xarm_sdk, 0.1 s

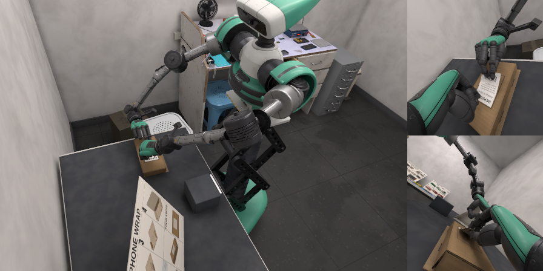R 483 -60 60, -2 82 -58, -2 58 82, 0, tips 16 42 124, 24 53 126, 6 53 124, -10 43 56, -22 42 51. L 492 14 62, -4 -19 -98, -75 66 -9, 0, tips 21 -44 80, 17 -48 125, 6 -43 74, -10 -40 66, -22 -39 59. Base. Camera 676 828 995, -34 -64 -69, -91 40 9
right.set_servo_cartesian([483.5, -59.6, 59.9, 125.3, 0.3, -178.5])
right.set_gripper_position(0)
right.move_thumb(15.6, 41.5, 124.1)
right.move_index(24.2, 52.8, 125.7)
right.move_middle(6.2, 52.8, 124.3)
right.move_ring(-10.0, 43.3, 55.5)
right.move_little(-21.9, 41.7, 50.6)
left.set_servo_cartesian([492.5, 14.4, 62.4, -174.5, -9.9, -132.4])
left.set_gripper_position(0)
left.move_thumb(21.2, -44.2, 80.2)
left.move_index(17.2, -47.8, 124.5)
left.move_middle(6.1, -43.5, 74.3)
left.move_ring(-9.9, -40.1, 66.1)
left.move_little(-22.3, -39.0, 59.5)
base.move(0.0, 0.0, 0.0)

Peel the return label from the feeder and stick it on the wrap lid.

right.set_servo_cartesian([483.4, -59.5, 60.1, 125.3, 0.3, -178.5])
right.move_thumb(19.0, 49.7, 121.6)
right.move_index(22.5, 46.9, 123.5)
right.move_middle(5.8, 48.8, 122.3)
right.move_ring(-10.2, 43.6, 55.3)
right.move_little(-21.5, 41.7, 50.6)
left.set_servo_cartesian([492.4, 9.3, 50.0, -174.2, -9.9, -132.3])
left.move_thumb(21.4, -43.8, 80.7)
left.move_index(17.5, -47.7, 124.4)
left.move_middle(5.7, -43.5, 74.0)
left.move_ring(-9.9, -40.1, 66.7)
left.move_little(-21.9, -39.1, 60.2)
base.move(-0.1, 0.2, 0.0)
